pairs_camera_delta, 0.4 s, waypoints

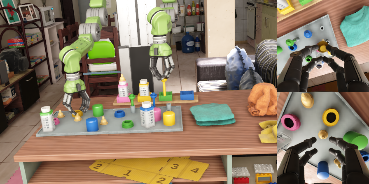R -278 83 1586, 8 95 30, 82 -24 53, 33, tips 19 -24 146, 18 24 147, -18 24 147, -18 -24 147. L 104 -69 1521, 8 95 29, 87 7 -48, 18, tips 18 16 147, 18 -19 147, -18 -6 146, -18 6 146. Base. Camera 594, -8 -95 -30

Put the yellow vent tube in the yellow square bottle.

R: position x=-1 y=+0 z=+0 rotation rx=-0.1 ry=+0.0 rz=+0.0 grip=+1 thumb thumb_x=+0 thumb_y=+0 thumb_z=+0 index index_x=+0 index_y=+0 index_z=+0 middle middle_x=+0 middle_y=+0 middle_z=+0 ring ring_x=+0 ring_y=+0 ring_z=+0 | L: position x=-42 y=-60 z=+80 rotation rx=+0.4 ry=+0.0 rz=-0.1 grip=-14 thumb thumb_x=+0 thumb_y=-10 thumb_z=-4 index index_x=+0 index_y=+15 index_z=-5 middle middle_x=+0 middle_y=+12 middle_z=-6 ring ring_x=+0 ring_y=-12 ring_z=-6 | base forward=-1 left=+1 turn_left=+0.0
